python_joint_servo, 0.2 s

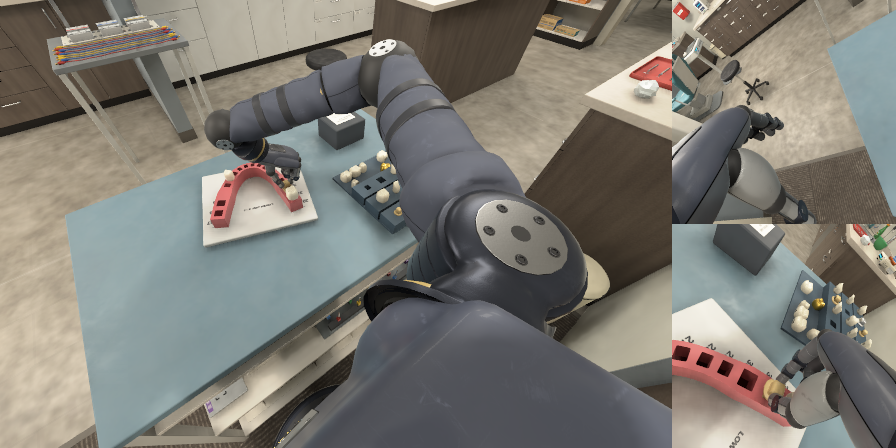R joints 95 47 -114 88 75 -102 149, 525 -392 74, -1 0 -100, -32 -95 0, 4, tips 16 32 124, 16 58 126, 7 45 62, -11 43 56, -22 42 51. L joints 86 61 -55 127 74 -99 59, 460 240 311, 0 0 -100, -100 0 0, 96, tips 15 12 123, 21 -106 124, 4 -106 125, -13 -107 122, -28 -104 102. Torso joints 722. Base. Head -52 52. Camera 97 -59 567, 38 -48 -79, -78 -62 0
right.servo_j([1.657, 0.827, -1.991, 1.529, 1.317, -1.776, 2.594])
right.gripper.move(0.004)
right.move_thumb(0.016, 0.032, 0.124)
right.move_index(0.016, 0.058, 0.126)
right.move_middle(0.007, 0.045, 0.062)
right.move_ring(-0.011, 0.043, 0.056)
right.move_little(-0.022, 0.042, 0.051)
left.servo_j([1.508, 1.072, -0.958, 2.221, 1.297, -1.735, 1.025])
left.gripper.move(0.096)
left.move_thumb(0.015, 0.012, 0.123)
left.move_index(0.021, -0.106, 0.124)
left.move_middle(0.004, -0.106, 0.125)
left.move_ring(-0.013, -0.107, 0.122)
left.move_little(-0.028, -0.104, 0.102)
torso.move(0.722)
base.move(0.000, 0.000, 0.000)
head.move(-0.901, 0.906)

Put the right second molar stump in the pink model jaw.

right.servo_j([1.653, 0.823, -1.991, 1.529, 1.316, -1.774, 2.600])
right.gripper.move(0.000)
right.move_thumb(0.018, 0.049, 0.118)
right.move_index(0.019, 0.040, 0.119)
right.move_ring(-0.011, 0.044, 0.055)
